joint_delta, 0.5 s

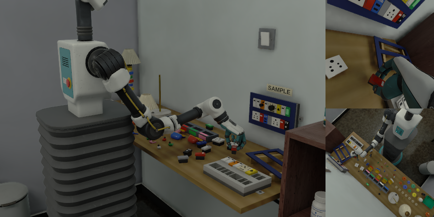R joints 27 1 75 -26 -76 47, 566 -310 63, 0 0 -100, 68 -73 0, 19, tips 15 29 124, 23 64 125, 6 64 125, -10 40 61, -21 40 55. Torso joints 437. Base. Camera -540 -1443 682, 51 81 -27, 84 -54 -1

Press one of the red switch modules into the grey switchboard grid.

R430596690728466243486t501512497i499493498m500494497r500501496l500501497 B500500500
